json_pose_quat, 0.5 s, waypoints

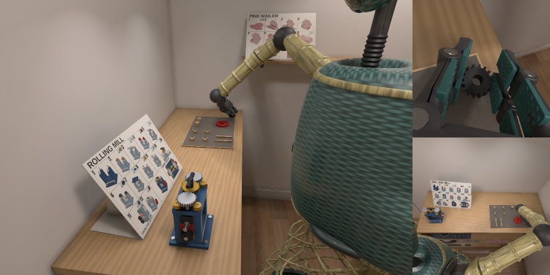R 760 -611 63, -10 -74 -66, -99 13 0, 32. Base. Camera 51 771 624, 50 -75 -44, -83 -55 -1
{"arm": {"position": [0.760, -0.611, 0.063], "rotation": [0.308, 0.600, -0.687, 0.270], "gripper": 0.032}, "base": [0.000, 0.000, 0.000]}

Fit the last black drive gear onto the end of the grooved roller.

{"arm": {"position": [0.733, -0.531, 0.094], "rotation": [0.210, 0.717, -0.605, 0.275], "gripper": 0.023}}
